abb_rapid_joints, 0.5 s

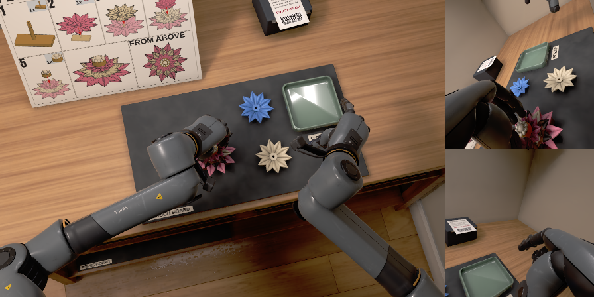R joints 2 49 -21 131 -2 -84 98, 539 -297 177, 43 13 -89, 61 -77 19, 71, tips 17 -13 122, 29 105 124, 6 44 75, -13 40 67. L joints 44 33 -61 106 35 -60 32, 550 -50 84, 3 -2 -100, -73 69 -3, 31, tips 17 -23 124, 26 -71 124, 6 -70 125, -13 -40 66. Torso joints 688. Camera 128 -9 1280, 33 -5 -94, -12 -99 1
T_ROB_R: MoveAbsJ [1.5,48.7,-20.7,131.0,-2.2,-84.1,97.7], vmax, fine, tool0;
T_ROB_R: g_MoveTo 70.9;
T_ROB_R: Set_thumb [16.9,-12.9,121.9];
T_ROB_R: Set_index [29.0,104.9,123.5];
T_ROB_R: Set_middle [5.6,43.9,74.9];
T_ROB_R: Set_ring [-13.1,40.2,66.7];
T_ROB_L: MoveAbsJ [44.2,33.4,-60.6,105.7,34.6,-60.5,32.4], vmax, fine, tool0;
T_ROB_L: g_MoveTo 31.1;
T_ROB_L: Set_thumb [17.0,-22.8,123.8];
T_ROB_L: Set_index [25.7,-70.6,124.3];
T_ROB_L: Set_middle [5.6,-70.3,124.5];
T_ROB_L: Set_ring [-13.1,-40.5,65.8];
Set_torso [687.7];

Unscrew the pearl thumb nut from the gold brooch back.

T_ROB_R: g_MoveTo 70.6;
T_ROB_R: Set_thumb [16.8,-12.7,121.9];
T_ROB_R: Set_index [29.1,104.9,123.5];
T_ROB_R: Set_middle [5.6,43.3,75.3];
T_ROB_R: Set_ring [-13.0,40.1,66.9];
T_ROB_L: MoveAbsJ [58.4,32.4,-59.0,85.9,93.4,-62.7,-47.1], vmax, fine, tool0;
T_ROB_L: g_MoveTo 31.0;
T_ROB_L: Set_thumb [17.1,-22.3,123.8];
T_ROB_L: Set_index [25.4,-70.7,124.3];
T_ROB_L: Set_middle [5.6,-70.4,124.5];
T_ROB_L: Set_ring [-13.1,-40.4,66.7];
